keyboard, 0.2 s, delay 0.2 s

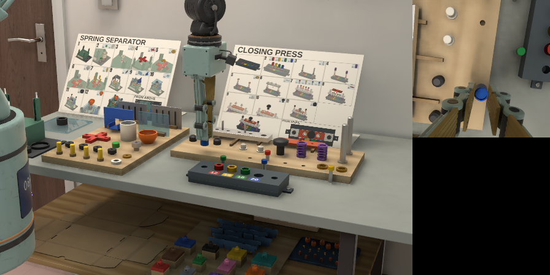R -2 491 1612, 0 100 0, -41 0 -91, 23. Base. Camera 579, 0 30 95, 100 0 0

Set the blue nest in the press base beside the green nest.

> d26 r6 s39 x9
